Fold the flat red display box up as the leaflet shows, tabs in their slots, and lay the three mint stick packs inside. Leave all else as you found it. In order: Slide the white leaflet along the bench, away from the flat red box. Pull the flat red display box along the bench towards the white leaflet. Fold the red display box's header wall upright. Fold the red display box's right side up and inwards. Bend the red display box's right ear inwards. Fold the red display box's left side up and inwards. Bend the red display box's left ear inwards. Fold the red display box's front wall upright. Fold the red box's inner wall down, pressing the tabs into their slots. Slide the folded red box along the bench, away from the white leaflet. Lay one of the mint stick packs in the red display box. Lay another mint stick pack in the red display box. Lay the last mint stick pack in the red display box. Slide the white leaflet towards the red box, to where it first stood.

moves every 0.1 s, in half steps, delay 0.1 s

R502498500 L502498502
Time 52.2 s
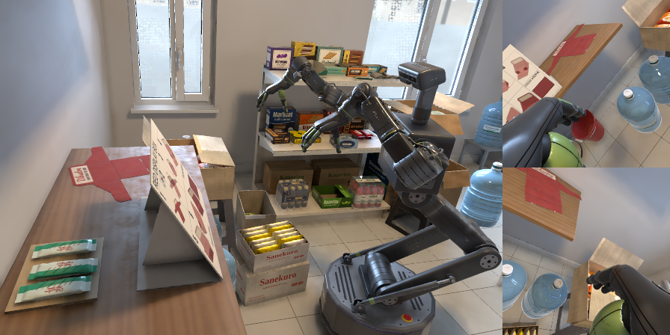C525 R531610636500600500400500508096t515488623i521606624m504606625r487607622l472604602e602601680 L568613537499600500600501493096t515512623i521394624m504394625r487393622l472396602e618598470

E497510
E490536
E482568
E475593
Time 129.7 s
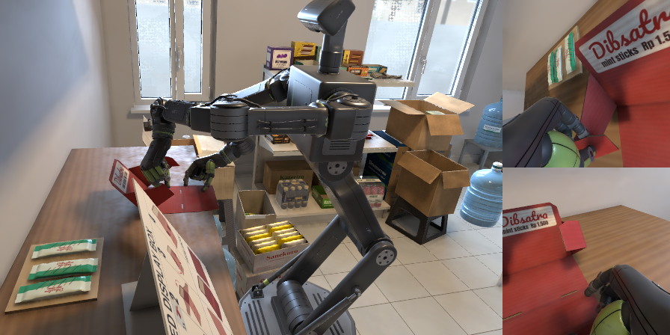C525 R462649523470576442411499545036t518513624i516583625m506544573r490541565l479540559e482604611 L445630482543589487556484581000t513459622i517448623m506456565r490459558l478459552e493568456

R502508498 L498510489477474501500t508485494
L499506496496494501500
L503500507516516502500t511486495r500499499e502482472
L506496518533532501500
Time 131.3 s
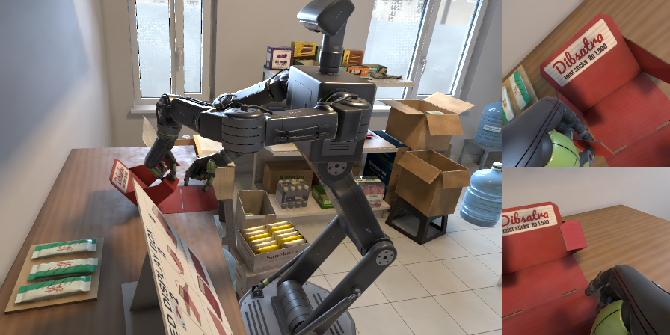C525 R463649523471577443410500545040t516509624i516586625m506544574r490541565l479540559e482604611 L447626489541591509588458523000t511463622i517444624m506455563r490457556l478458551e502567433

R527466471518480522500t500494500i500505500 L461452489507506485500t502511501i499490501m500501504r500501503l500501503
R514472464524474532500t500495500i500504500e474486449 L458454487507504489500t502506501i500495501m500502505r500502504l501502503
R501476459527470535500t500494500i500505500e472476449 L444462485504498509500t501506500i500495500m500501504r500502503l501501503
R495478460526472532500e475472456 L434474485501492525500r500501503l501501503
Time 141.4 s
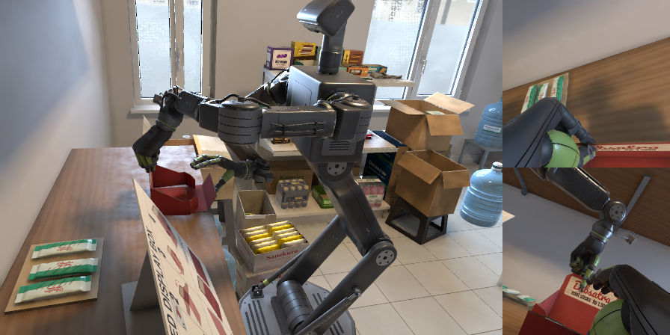C525 R472634504427541445457410490096t513493624i521605624m504605625r488605622l473601604e483614597 L433619490501599514577490563000t514459624i517450625m506455563r490457556l478458551e500564438

R496478499498500510500t500504501e507506508 L512514503500500498500
R496482499499502512500t501504501 L516514503500500502500
R497488497498506516500 L520512504499502506500
R497490495498510518500 L525510506498502510500
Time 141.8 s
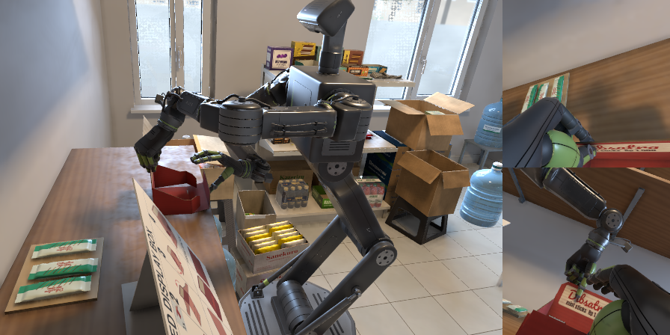C525 R472630504423535446464407491096t514490624i521605624m504605625r488605622l473602604e484615598 L434619490499599514577492564000t514459624i517449625m506455563r490457556l478458551e500564437

R497492495498512520500t500505501e514522483 L531510507497500516500
R499496496497514522500e523530487 L535510508494500519500
R498500498499514522500e529536490 L535508508494500519500
R497500497499516524500t501501500e531536488 L531508507497500516500
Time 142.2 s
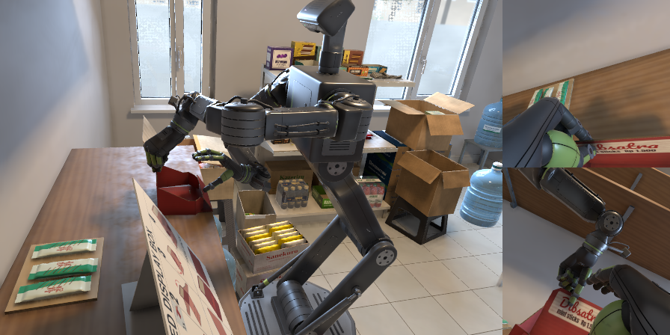C525 R471629504415522453478403495096t515492624i521605624m504605625r488605622l473602604e487619594 L438619491486598511577504564000t514458624i517449626m506455563r490457556l478458551e501564435

R493502496497514524500t500501500e530532486 L527512508497502512500
R492502498498510516500e518518492 L521512507497502505500t514468483
Rt501501500
Lt505470484i507537479
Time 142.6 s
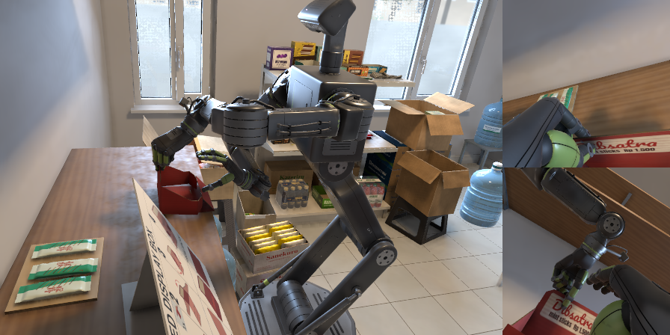C525 R471628504409512460488401497096t516491624i521605624m504605625r488605622l473602603e493626593 L441618491476597509576513564000t515456623i517447626m506455563r490457556l478458551e502564434

Rt500500499
R488502497499500504500
Rt499502500
Rt500503501
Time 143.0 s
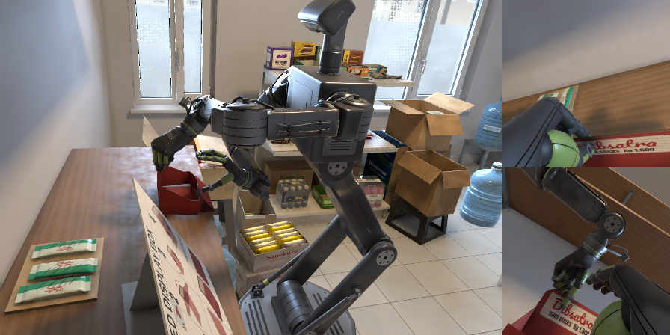C525 R471628504409513460488401497096t515491623i521605624m504605625r488605622l472602603e493626593 L440618491476597509576513564000t513456623i517447626m506455563r490457556l478458551e502564434

Rt500503501
hold
hold
hold
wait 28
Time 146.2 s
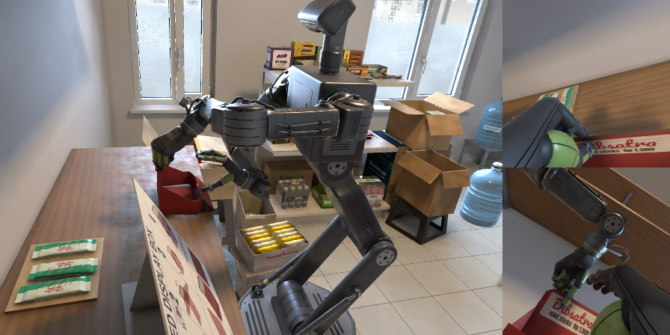C525 R471628504409513460487401497096t515491623i521605624m504605625r488605622l472602603e493626593 L440618491476597509576513564000t513456623i517447626m506455563r490457556l478458551e502564434

hold
Rt499503500
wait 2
Rt499500501
hold
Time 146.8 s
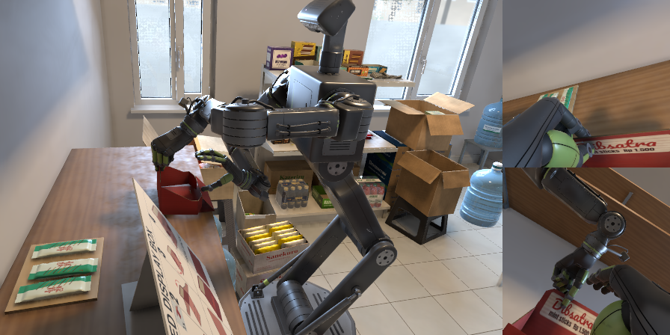C525 R471628504409512460488401497095t515495623i521605624m504605625r488605622l472602603e493626593 L440618491476597509576513564000t513456623i517447626m506455563r490457556l478458551e502564434

hold
hold
Rt500498499
hold
hold
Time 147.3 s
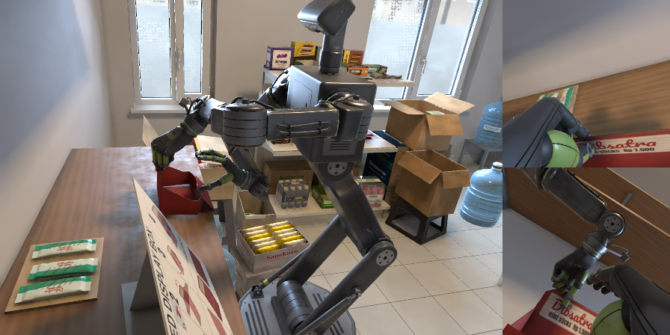C525 R471628504409512460488401497093t515496624i521605624m504605625r488605622l472602603e493626593 L440618491476597509576513564000t513456623i517447626m506455563r490457556l478458551e502564434

R494502499
Rt500497500
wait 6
Rt500496499
Rt500497499
hold
Rt500497500
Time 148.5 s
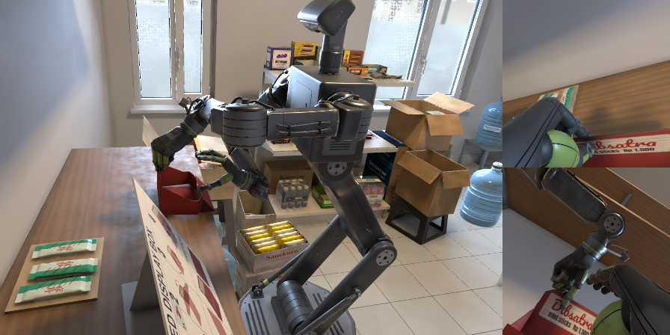C525 R471628504409511460489401497092t516497624i521605624m504605625r488605622l472602603e493626593 L440618491476597509576513564000t513456623i517447626m506455563r490457556l478458551e502564434

hold
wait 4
Rt500496499
R496502501500500502500
R501500504501496496500
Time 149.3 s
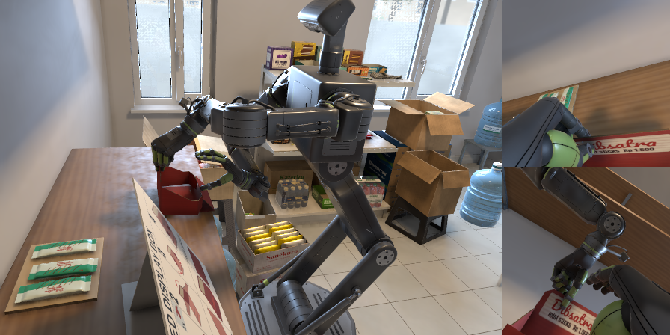C525 R471628504409511460489401497092t516498625i521605624m504605625r488605622l472602603e493626593 L440618491476597509576513564000t513456623i517447626m506455563r490457556l478458551e502564434

R508498508502492490500t500496499
R515498514503492486500
R521496515504490482500
R524496513505490479500 L504502501501502496500
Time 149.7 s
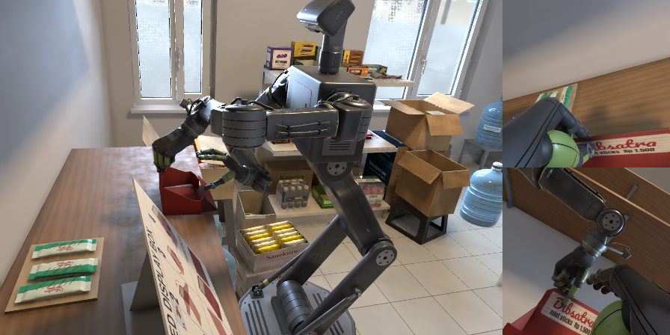C525 R473628505412520456480402495095t516495624i521605624m504605625r488605622l472602603e493625596 L441619491478597509576512563000t513457623i517448626m506455563r490457556l478458551e502564434

R522498511504490474500 L502498500502502492500
R521500509504492472500e498492520 L496496499503502488500
R521500507504492472500e497492516 L490496498503502484500i507535480e499490504
R521500507505492470500t499496500e498492516 L487496495504504482500
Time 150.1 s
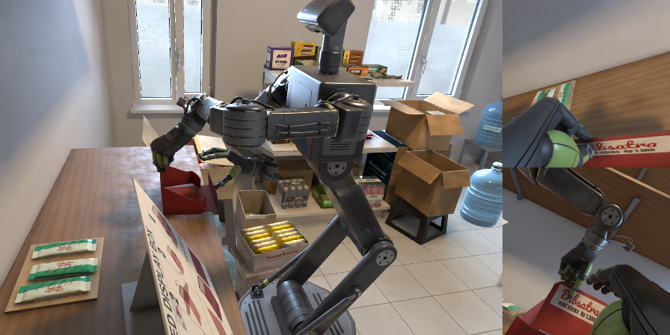C525 R478629508421538451462408490096t516494624i521605624m504605625r488605622l472602603e493623602 L441619492484598511578505563000t512457624i517448626m506455563r490457556l478458551e502564433

R521500507505494470500 L487496495506504481500
R523502507506494473500t499497500 L489496495506502483500
R526506504504496472500 L491498496503502484500
R530508503504498472500 L493498496503502488500
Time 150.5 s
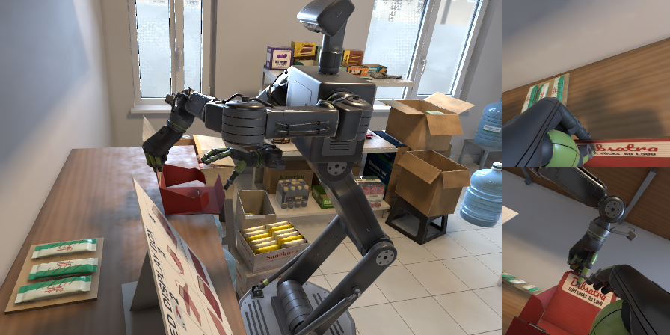C525 R483630509434556449444419484096t515489623i521605624m504605625r488605622l472602603e493623605 L438619491498599515579492561000t512458624i517449626m506455563r490457556l478458551e502562434

R532512503504498472500e507508495 L496496499502502492500
R528512502502500472500e505506495 L498496500i507533481
R525516499502500472500e505508495 L500498498
R515520499504498472500 L502506498500500500500
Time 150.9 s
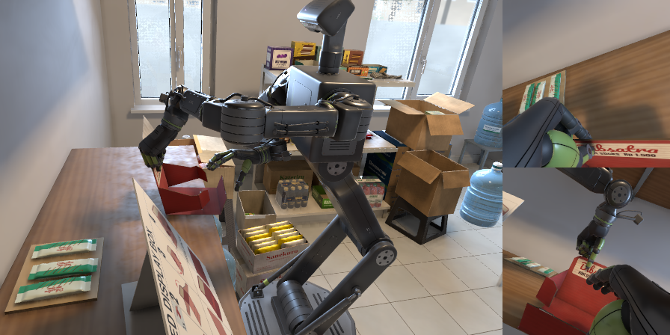C525 R489634509448569450428433482096t515489623i521605624m504605625r488605622l472602603e495624604 L437619490503599516579488560000t512457624i517449626m506455563r490457556l478458551e501562435

R504522499504498472500 L502510498t508468483
R500512500 L502506500
R500504500501500494500
L504502501
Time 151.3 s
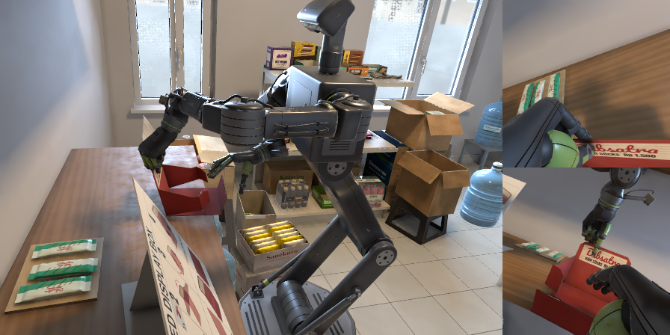C525 R490638509460578451419445480096t515489624i521605624m504605625r488605622l472602603e496625605 L437620490503599516579487560000t512457623i517449626m506455563r490457556l478458551e501563435

hold
hold
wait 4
R489516485496506518500 L504506501
R475532474493510533500e510518474 L504508501
